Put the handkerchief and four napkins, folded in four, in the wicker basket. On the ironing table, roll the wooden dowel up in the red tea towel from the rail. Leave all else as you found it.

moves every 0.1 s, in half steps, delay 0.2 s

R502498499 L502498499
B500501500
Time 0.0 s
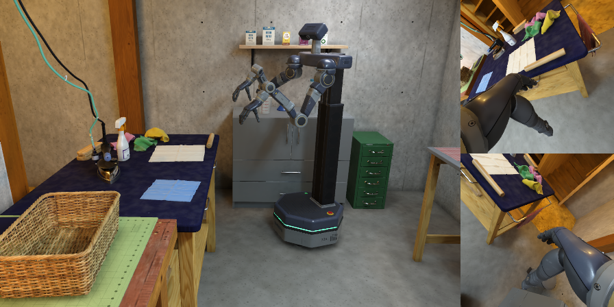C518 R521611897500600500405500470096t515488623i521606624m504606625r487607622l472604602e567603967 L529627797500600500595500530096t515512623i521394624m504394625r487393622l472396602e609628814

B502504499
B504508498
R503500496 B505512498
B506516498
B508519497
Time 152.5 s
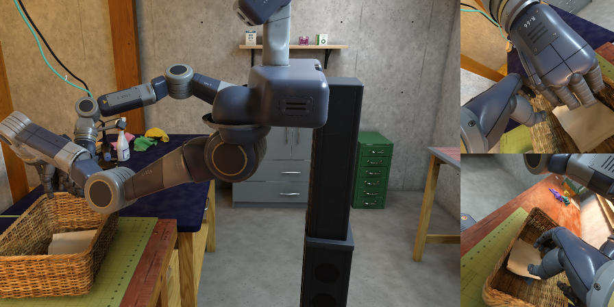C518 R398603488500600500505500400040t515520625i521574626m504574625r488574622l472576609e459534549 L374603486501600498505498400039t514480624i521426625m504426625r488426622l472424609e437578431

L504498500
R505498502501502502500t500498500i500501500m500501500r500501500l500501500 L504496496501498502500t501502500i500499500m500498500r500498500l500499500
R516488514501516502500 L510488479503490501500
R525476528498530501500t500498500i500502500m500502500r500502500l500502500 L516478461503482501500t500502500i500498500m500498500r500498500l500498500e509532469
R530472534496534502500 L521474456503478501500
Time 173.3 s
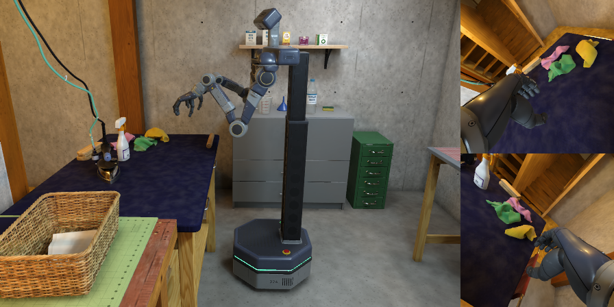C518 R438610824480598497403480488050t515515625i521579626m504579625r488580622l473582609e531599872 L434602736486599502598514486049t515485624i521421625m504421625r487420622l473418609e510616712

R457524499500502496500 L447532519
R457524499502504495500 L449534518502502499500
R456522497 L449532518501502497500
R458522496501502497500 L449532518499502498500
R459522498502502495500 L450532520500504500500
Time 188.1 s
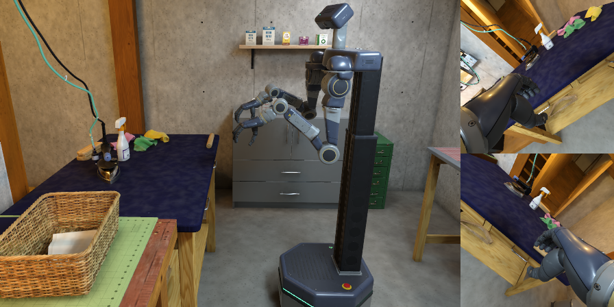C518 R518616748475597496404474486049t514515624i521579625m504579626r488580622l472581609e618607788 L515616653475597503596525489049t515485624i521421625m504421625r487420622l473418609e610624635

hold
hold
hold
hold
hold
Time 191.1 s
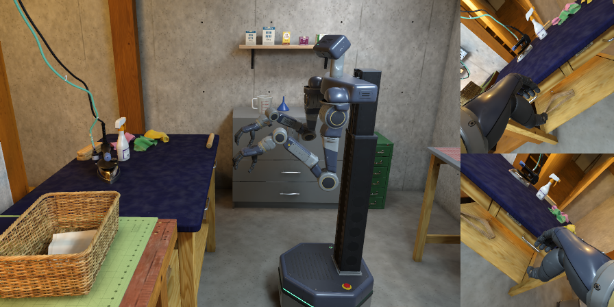C518 R517650748469595496406469488049t514515624i521579625m504579626r488580622l472581609e622642785 L514650650469595504594531489049t515485624i521421625m504421625r487420622l473419609e616657635

R490528503498504528500e550500484 L490530467501498529500t501497500i500502500l500501500
R488530504500506527500r500499500e537490502 L489530468502498526500t500499500i500501500r500501500
R488530504499506525500t500503500i500499500m500499500r500499500l500499500e523476524 L488528470502498526500t500497500i500502500m500501500r500501500l500501500
R492526502498504523500t500508499i500496500m500498499e512474530 L491526473502498526500t500500501i500501500
R494524501497502521500t500502500i500499500m500499500r500499500e506482522 L492524475503498523500t500500501r500501500l500501500
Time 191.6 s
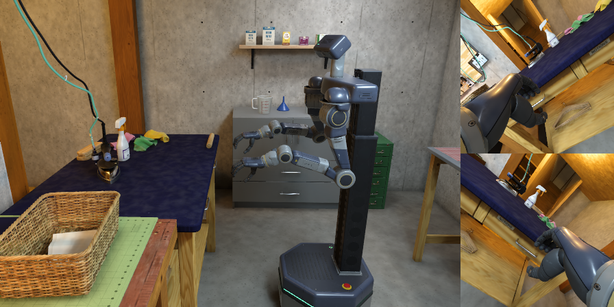C518 R513658749446584498416446493047t515516624i521578625m504578626r488578622l472580609e634641783 L510658642446584505584554491046t515483624i521423625m504422625r488422622l473420609e632654639

R494522501499502521500t500499500m500499500r500499500e502490513 L493522477503496519500t500501500
R492520502500504518500i500501500e498498505 L494520478503498519500
R494516501499504516500e497502499 L495520480500498518500
R497508499499502512500e499502498 L497512486e506498471
Le503498474
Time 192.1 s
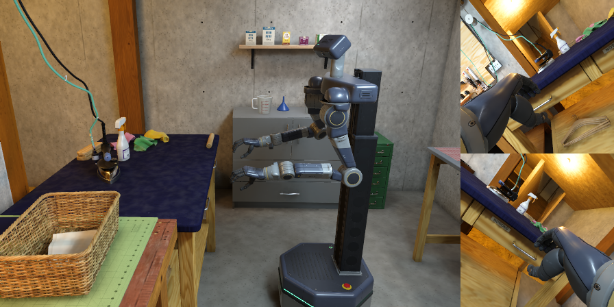C518 R511664750433574498426433495044t515518624i521577625m504577625r488577622l472580609e635638786 L507664636432573505573568494045t515483624i521423625m504423625r488422622l473421609e637653637

L502498499
Le501498479
R502498499
Le501498479
hold
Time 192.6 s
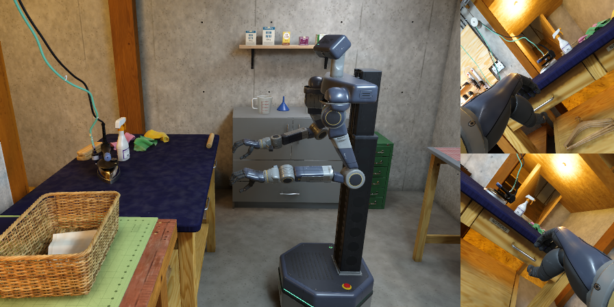C518 R510665750430572498429430496044t515518624i521577625m504577625r488577622l472580609e635638786 L507665635431572504572570494045t515483624i521423625m504423625r488422622l473421609e638652629

R499504503500500504500i500499500r500499500l500499500e499502498 L501506497501500506500t500499500m500501500r500501500l500501500
R496516504500502513500e496506496 L497516484503498514500
R494524501498504519500i500501500l500499500e488508495 L493524477503498519500m501500500l500501500e492486426
R490526498498504523500t500505500i500498500m500499500r500499500l500499500e470502508 L489526472500498522500t500495500i500503500m500501500r500501500l500501500e482486427
R488528499499504525500t500500501i500500501m500499500r500499500l500499500e452494521 L488528470502498526500t500498500i500502500r500501500l500501500
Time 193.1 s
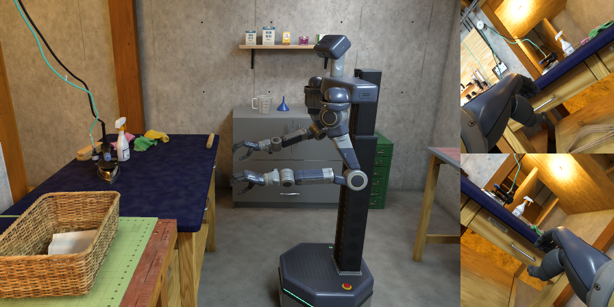C518 R509668750424565499435424497044t515518624i521576625m504576625r488577622l472579609e634639785 L505668632425566504565576496044t515483624i521423625m504424625r488423622l473421609e638650617

R489530501498504528500t500504500i500497500e443496519 L487532469503496528500t500496500i500503500m500502500
R488530504498504528500t500499500i500499500m500499500r500499500l500499500e441504507 L488530470503498528500t500501500i500501500m501500500r500501500l500501500
R488530504498504528500m500499500e449516487 L489530472502498526500m500501500
R488528504499504525500 L489528472502498526500i500499500
R494518501499504516500 L494518483502498517500
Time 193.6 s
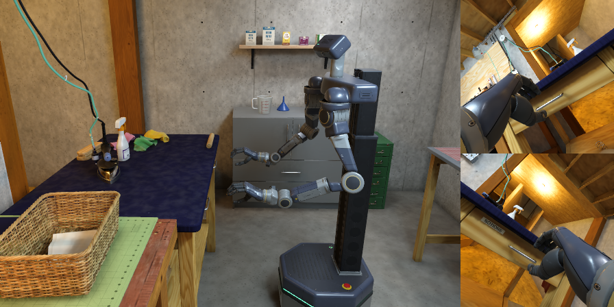C518 R505676751410544502456410500040t515520624i521574625m504575625r488575622l472578609e619640788 L501676623411545503545589498040t515480624i521426625m504425625r488424622l472423609e628649606

R500506500
hold
L503498501
hold
hold
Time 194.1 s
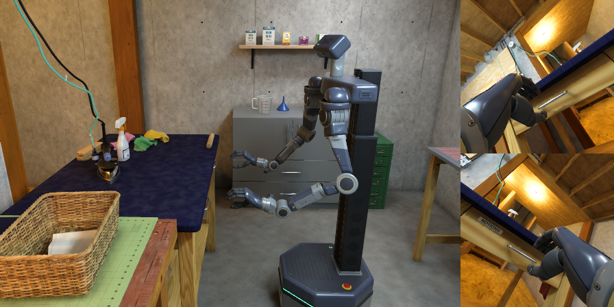C518 R504678751407537503463407501041t515519624i521574625m504575625r488575622l472577609e616643785 L500678621407538503538593499040t515481624i521425625m504425625r488425622l472423609e625650608

R498498501
R498500501 L500500500
R500500500
hold
hold
L505498473
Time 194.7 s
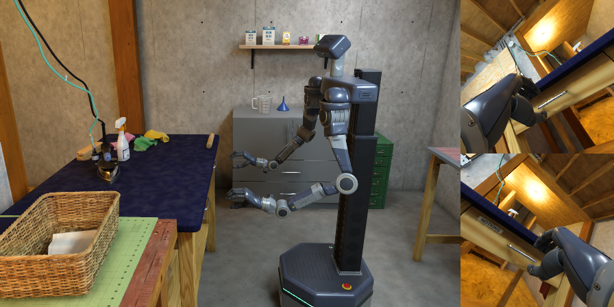C518 R503678751407537503463407501041t515519624i521574625m504575625r488575622l472577609e616643784 L500678621408538503538593499040t515481624i521425625m504425625r488425622l472423609e625650608

L507496445
L506496435
L507498437
L508498436
L508496436
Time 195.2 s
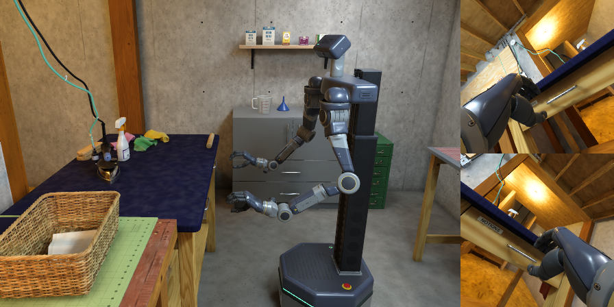C518 R503678751407537503463407501041t515519624i521574625m504575625r488575622l472577609e616643784 L501678608408538503538593499041t515481624i521425625m504425625r488425622l472423609e625647601

L508496438
L508498438
L507496437
L507496437
L508496438
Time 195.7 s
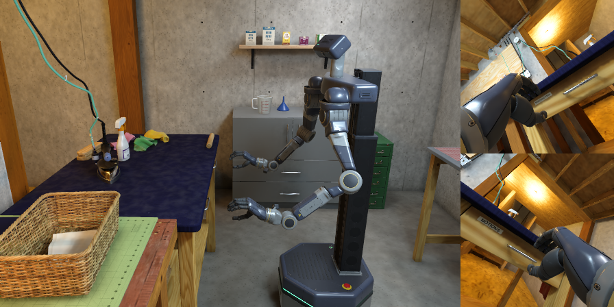C518 R503678751407537503463407501041t515519624i521574625m504575625r488575622l472577609e616643784 L502677590408538503538593499041t515481624i521425625m504426625r488425622l472423609e623642593

L507498443
L505498464
hold
hold
hold
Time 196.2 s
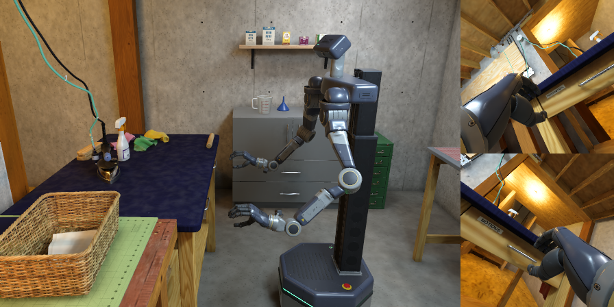C518 R503678751407537503463407501041t515519624i521574625m504575625r488575622l472577609e616643784 L503677578408538503538593499041t515481624i521425625m504426625r488425622l472423609e621639588

hold
hold
hold
L502498504
hold
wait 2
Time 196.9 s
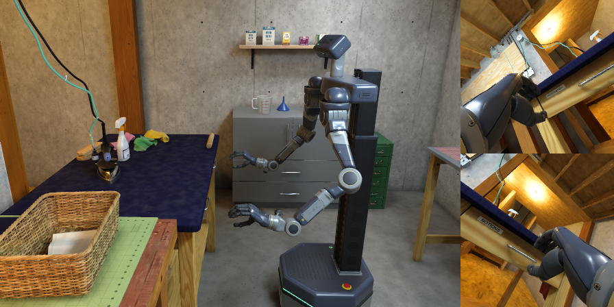C518 R503678751407537503463407501041t515519624i521574625m504575625r488575622l472577609e616643784 L503677579408538503538593499041t515481624i521425625m504426625r488425622l472423609e621639588

L503500501
L507502501
L513506500500498500500
L521512501502496499500
L529518504504496498500
L535520507504496498500
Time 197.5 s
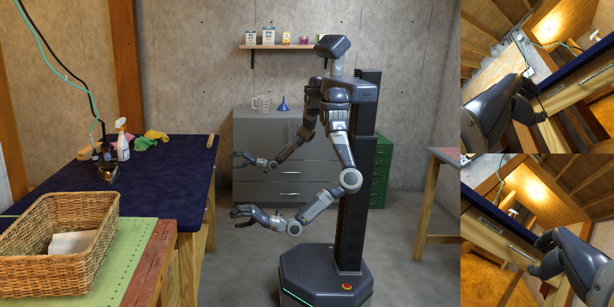C518 R503678751407537503463407501041t515519624i521574625m504575625r488575622l472577609e616643784 L506679579408538502538592501041t515481624i521425625m504426625r488425622l472423609e623640590

L539522512504496498500
L541524515506494499500
L543524519509494500500
L543524524509494500500e533516540
L541520529507492501500e533518548
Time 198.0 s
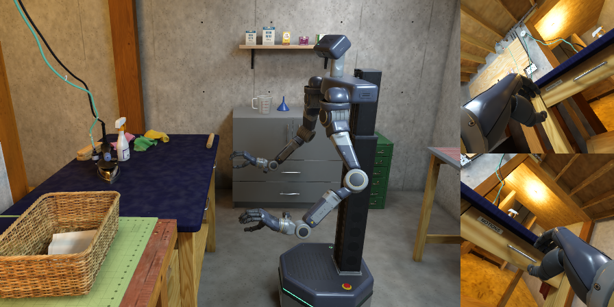C518 R503678751407537503463407501041t515519624i521574625m504575625r488575622l472577609e616643784 L517685582408539499539592508041t515481624i521425625m504426625r488425622l472423609e631643596

L535512534509492505500e528518553
L527506536510492506500e523518556
L519502538510492506500e518518558
L512496539509492509500e511518559
L504492540507494510500e505516560
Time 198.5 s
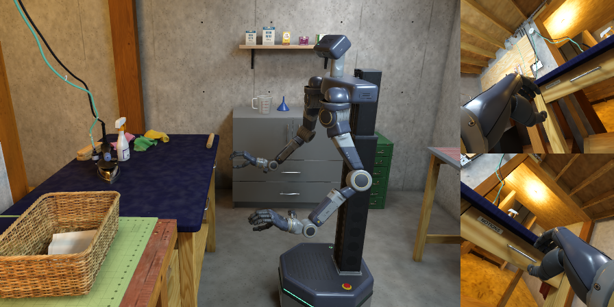C518 R503678751407537503463407501041t515519624i521574625m504575625r488575622l472577609e616643784 L525689591407536495534592519041t515481624i521425625m504426625r488425622l472423609e638648611

L493490546506496508500e496516560
L484490548504498507500e488516557
L475494553501502506500e481516552
L467494556497506504500e474514546
L460494555495508503500e469512542
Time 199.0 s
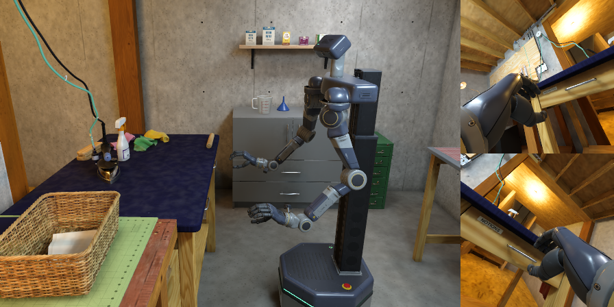C518 R503678751407537503463407501041t515519624i521574625m504575625r488575622l472577609e616643784 L522686604405529493526593524041t515481624i521425625m504426625r488425622l472423609e636653627

L457494553494508501500e466510535
L456492546492510502500e464510527
L456488537490510503500e463508520
L457488530489510501500e464506513
L460488522489510501500e467504510
